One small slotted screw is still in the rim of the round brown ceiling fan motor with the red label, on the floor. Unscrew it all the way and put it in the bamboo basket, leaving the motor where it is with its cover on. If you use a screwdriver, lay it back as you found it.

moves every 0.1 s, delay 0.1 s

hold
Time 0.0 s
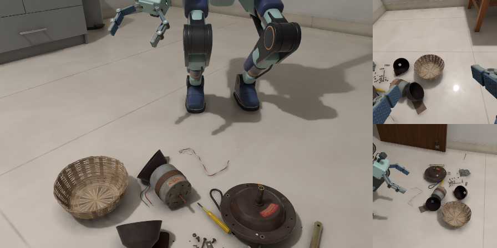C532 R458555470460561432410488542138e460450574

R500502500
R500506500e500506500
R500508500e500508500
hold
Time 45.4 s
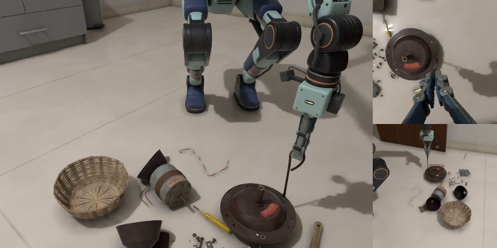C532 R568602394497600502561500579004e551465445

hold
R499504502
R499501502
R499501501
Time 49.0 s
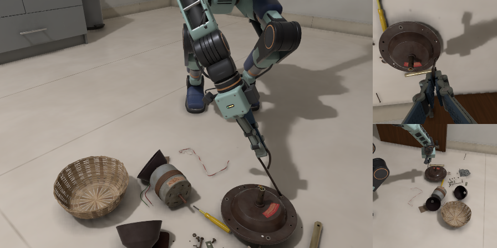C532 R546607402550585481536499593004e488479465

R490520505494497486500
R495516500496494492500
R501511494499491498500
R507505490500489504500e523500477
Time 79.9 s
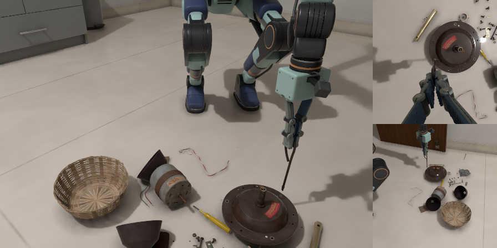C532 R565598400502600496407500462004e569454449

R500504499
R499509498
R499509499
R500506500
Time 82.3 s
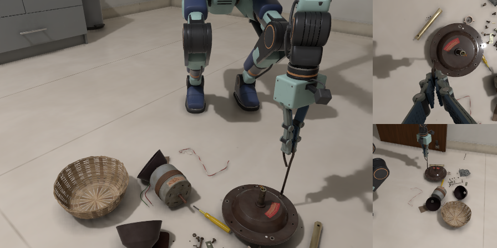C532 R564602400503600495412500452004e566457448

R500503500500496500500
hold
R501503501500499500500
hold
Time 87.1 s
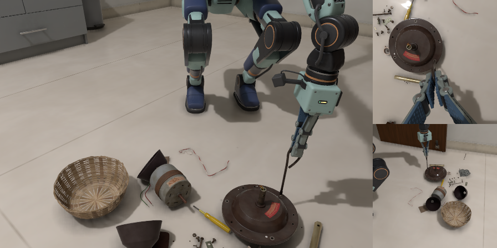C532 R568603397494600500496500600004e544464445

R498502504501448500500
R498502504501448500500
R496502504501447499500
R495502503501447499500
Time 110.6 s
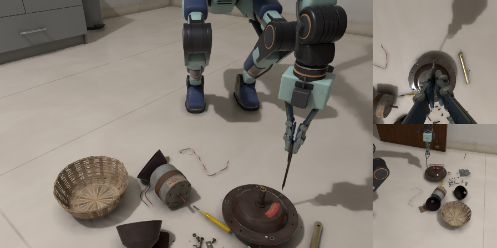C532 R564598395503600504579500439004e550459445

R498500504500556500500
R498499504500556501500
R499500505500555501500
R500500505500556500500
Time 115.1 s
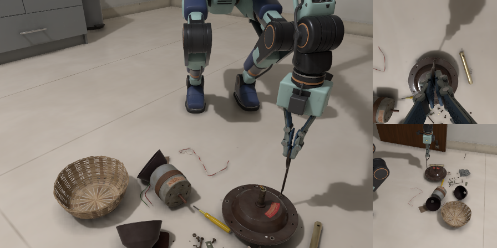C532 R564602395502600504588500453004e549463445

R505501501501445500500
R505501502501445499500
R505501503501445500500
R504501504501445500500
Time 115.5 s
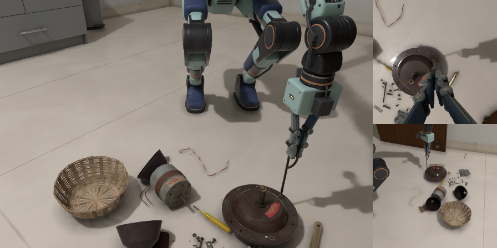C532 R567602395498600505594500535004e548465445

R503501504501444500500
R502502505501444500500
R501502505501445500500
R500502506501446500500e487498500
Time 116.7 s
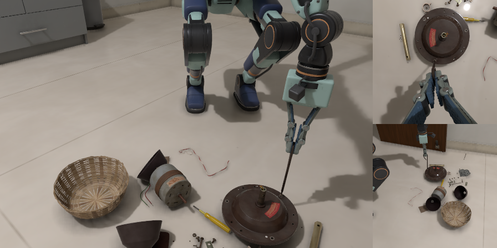C532 R567602400498600495404500527004e532463445

R495502499501448500500e479512504
R497502499500467500500e488506503
hold
hold
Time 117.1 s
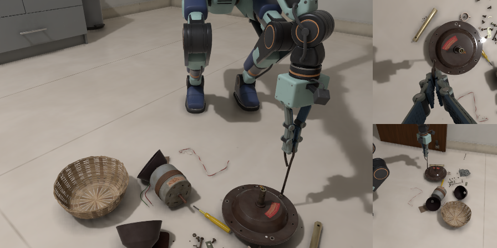C532 R565602399502600495409500460004e524466447

hold
R500499500
R500496500500504500500
R502495501500524500500
R504496501500545500500
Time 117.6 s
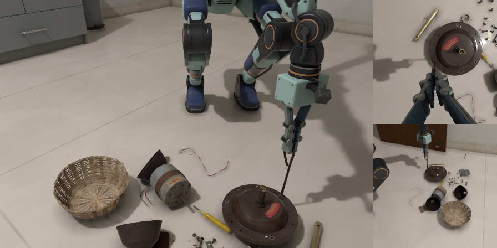C532 R565601399502600495408500460004e524465447

R505497500500554500500
R504497499500556500500
R504497499500556501500
R504497498500556501500e519495499
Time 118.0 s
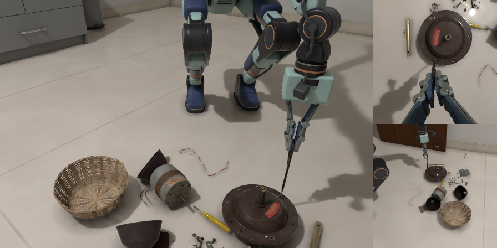C532 R567600400499600495405500533004e532461445

R504498497499556501500e516499499
R503498496499556500500e514500499
R501497496500556500500e515498499
R500497495500556500500e513500500
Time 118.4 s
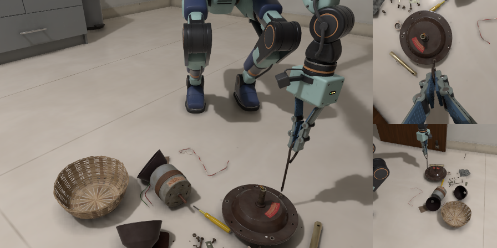C532 R568599398495600498461500592004e540460445

R500498495499555500500
R499498495499556500500
R498498495500556500500
R497499496500555500500
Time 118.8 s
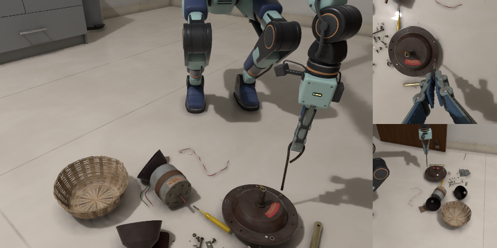C532 R568598396495600502543500590004e545460445

R496500498500556500500
R495500498499556500500
R495500498499556500500
R496500499500556500500
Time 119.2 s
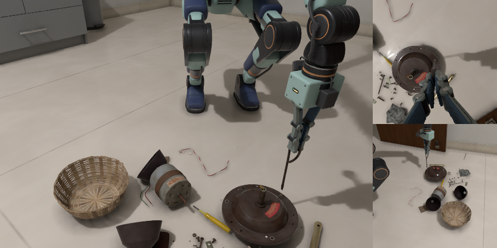C532 R566598395499600505596500528004e547460445

R496499501500556500500
R495499502500556500500
R496500503500556500500
R497500503500556500500e506494500
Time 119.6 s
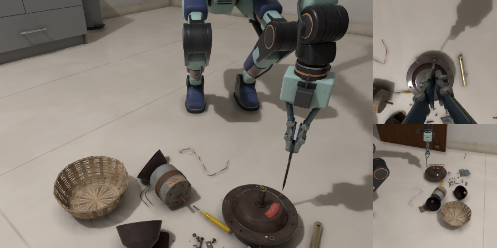C532 R564597395503600504585500447004e550458445

R497500504500556501500
R498499505500556500500
R500500505500555500500
R500500504500555500500
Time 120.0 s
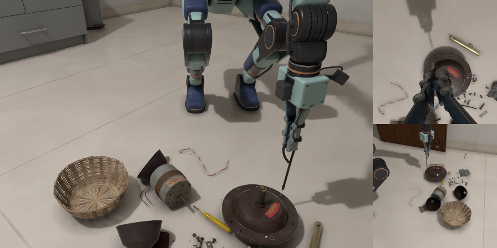C532 R563598397505600501516500401004e554455446

R501500504500555501500
R502499504500556501500
R504499503500556501500
R504500503500552500500
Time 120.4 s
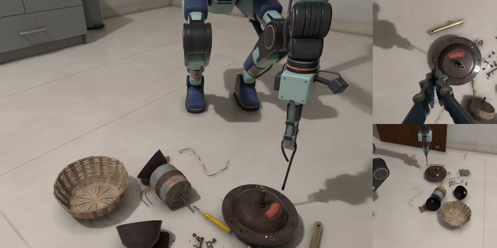C532 R564598399504600497438500422004e563453447

R503500502500532500500
R500500501500512500500
R500500500
hold
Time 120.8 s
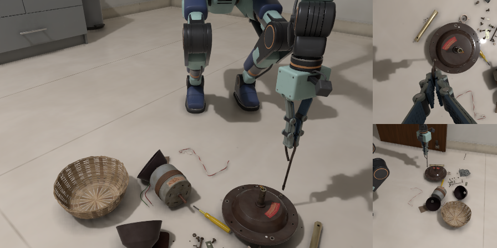C532 R565598400502600496408500461004e570453449

R500501500
R500505500
R500509500
R500509500
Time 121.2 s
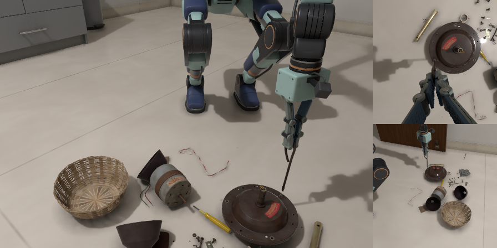C532 R565599400502600496408500461004e570454449

R500506500499500500500
R500503500
hold
R500501500
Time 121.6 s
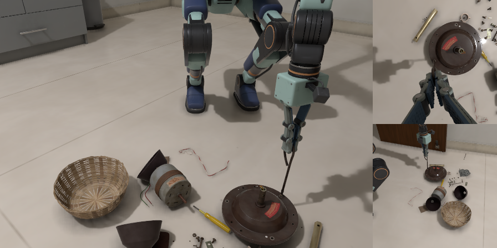C532 R565602400502600495408500461004e569457449

hold
R499500500
hold
R498500499
hold
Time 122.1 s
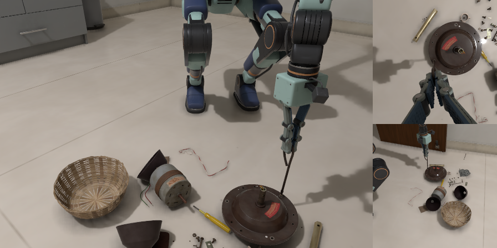C532 R564602400502600495408500461004e569457449

R500501500500499500500
R501501501500498500500
R502501501500498500500
R502502501501498500500
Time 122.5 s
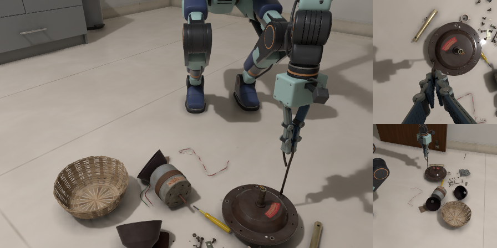C532 R564602399502600495408499460004e569457449

hold
hold
R500500500500500499500
hold
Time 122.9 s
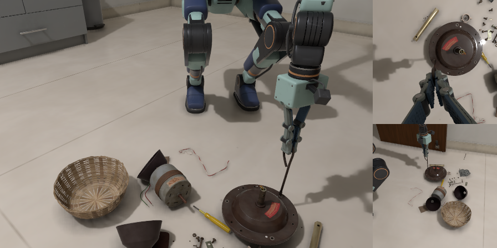C532 R564602400501600495409499458004e570458449

hold
R499500499500477499500
R497501498500453499500
R497500497501444499500e470501492
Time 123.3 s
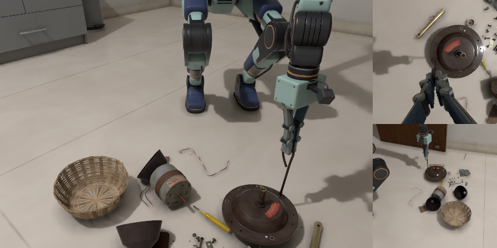C532 R564602399503600496421499438004e568457448

R498500496501445499500
R499500496501445499500
R499500496501445499500
R500500496500444499500
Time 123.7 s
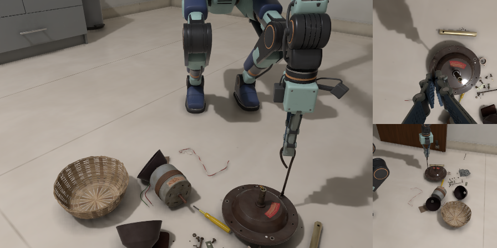C532 R563602397505600500493500400004e557458446

R501500496500445499500
R502500496501445500500
R503500497501444500500
R503500498500445500500
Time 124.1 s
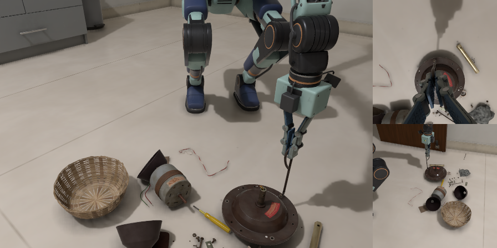C532 R564602395504600504570500428004e551462445

R503500498500445500500
R504500499500444500500
R505500500500445500500
R505500501500444500500e496502500
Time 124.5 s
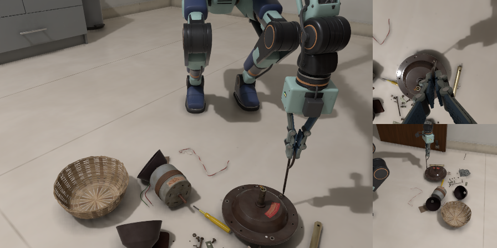C532 R566602395500600505600499503004e549465445

R504500502500445501500e494501500
R504499502500445500500e496498500
R503499503500444500500e495496500
R503500504500445500500
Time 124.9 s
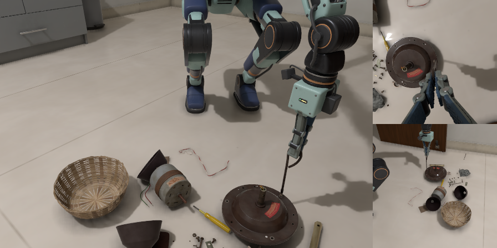C532 R568602396496600504564499577004e547465445

R502500504500445500500
R501500504500444500500
R500500504500444500500
R499500504500445500500
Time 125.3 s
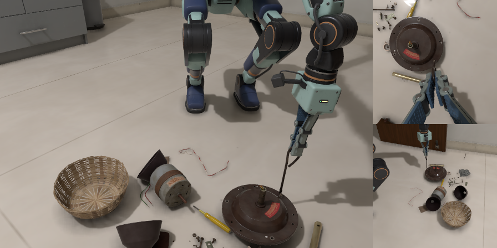C532 R568602398494600500486500599004e543464445

R498500504500445500500
R497500503500444499500
R497499502500444499500
R496500502500445499500
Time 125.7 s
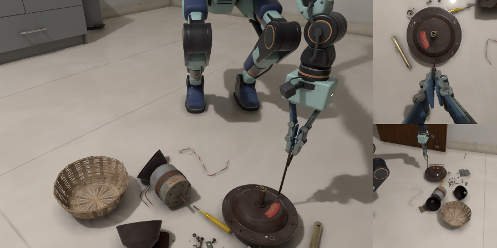C532 R567602399497600496417500556004e537462445

R496500501500445499500e476507502
R496500500500444499500e473509504
R496500499500448499500e476511504
R497500499500468499500
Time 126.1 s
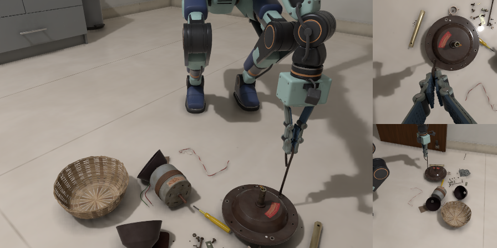C532 R565602399501600495403500477004e527465446

R499501500500489499500
hold
hold
R500496500
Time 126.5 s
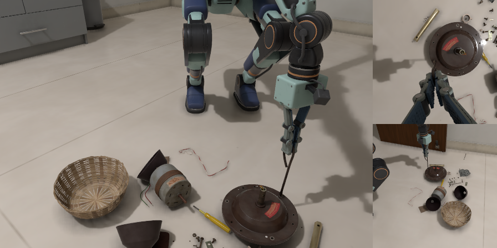C532 R565602399502600495409500459004e524466447

R500494501501504500500
R502494501501523500500
R504497501500544500500
R505497500500554501500
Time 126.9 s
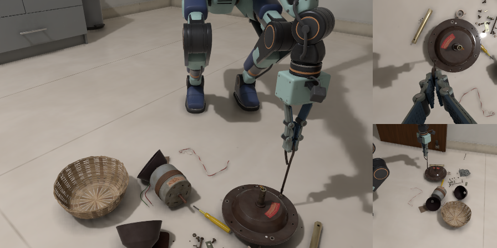C532 R565600399501600495402501481004e525464446

R504497500500555501500
R504497498500556501500e521494498
R504497498500556500500e517497498
R503498498500556500500e517497498
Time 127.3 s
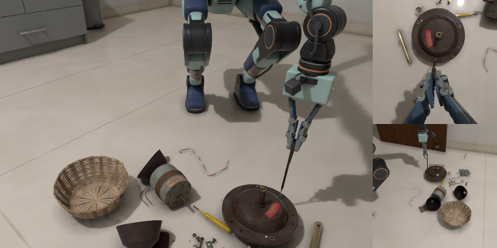C532 R567599399497600496420500560004e535460445

R503497496499556501500
R502498495500555501500
R500497495500556500500
R499497495499556500500
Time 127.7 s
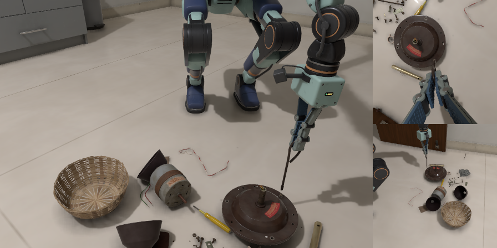C532 R568598397495600500491499600004e542460445

R499497495499556500500
R498499496500555500500e505503500
R497500496500556500500e504504500
R496500497500556500500e503502500
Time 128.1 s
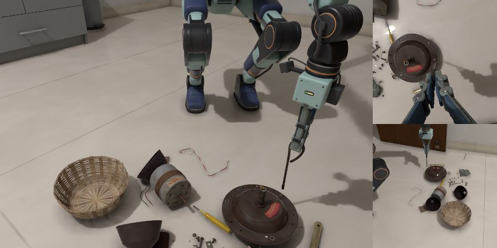C532 R568598396496600504569500573004e546460445

R496499498499556500500
R495500499500555500500
R495500499500555500500
R495499501500555500500
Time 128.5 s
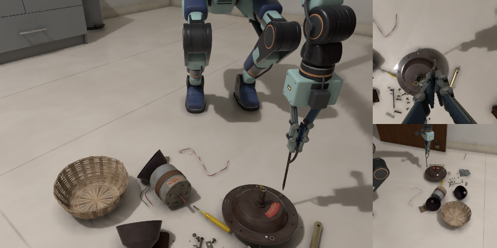C532 R566598395500600505600500497004e548460445

R495499502500556501500
R496500503500556501500
R497500504500556500500
R497500504500556500500
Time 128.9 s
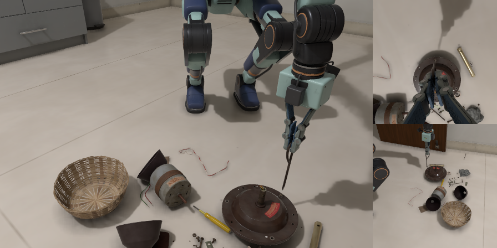C532 R564598396504600504564500423004e551458445

R499499504500556500500
R500500505500555501500
R500500505500556501500
R501500504500556501500
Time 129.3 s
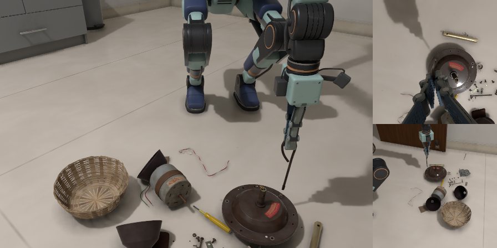C532 R563597398505600500485500401004e556454446

R502499503499555500500
R503499503499556500500
R503500503500552500500e522501506
R503500502500532501500
